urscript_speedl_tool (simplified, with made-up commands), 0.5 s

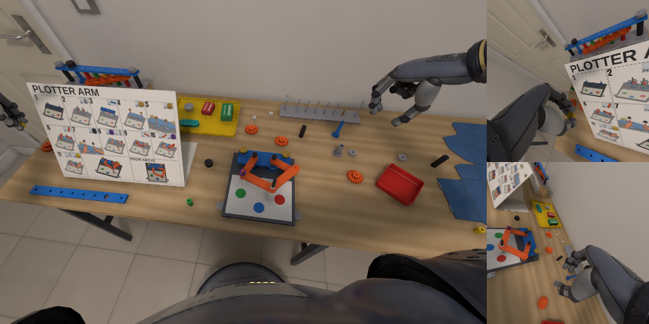R 299 283 313, 1 100 0, -54 0 84, 30, tips 16 24 124, 24 69 126, 7 70 125, -10 40 66, -22 39 59. L -597 374 379, 0 100 0, 51 1 -86, 9, tips 15 -33 125, 24 -56 126, 7 -58 126, -10 -41 57, -21 -41 52. Base. Camera 1392, 0 83 56, 100 0 0

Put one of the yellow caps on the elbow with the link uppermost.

right: speedl(in_tool([0.000, 0.000, 0.000, 0.00, 0.00, 0.00]), a=5)
right: rq_move(175)
right: set_thumb([0.000, 0.000, 0.000])
right: set_index([0.000, 0.000, 0.000])
right: set_middle([0.000, 0.000, 0.000])
right: set_ring([0.000, 0.000, 0.000])
right: set_little([0.000, 0.000, 0.000])
left: speedl(in_tool([0.214, 0.147, -0.009, 0.00, 0.01, 0.49]), a=5)
left: rq_move(255)
left: set_thumb([0.000, 0.000, 0.000])
left: set_index([0.000, 0.000, 0.000])
left: set_middle([0.000, 0.000, 0.000])
left: set_ring([0.000, 0.000, 0.000])
left: set_little([0.000, 0.000, 0.000])
set_base([0.000, 0.000, 0.000])
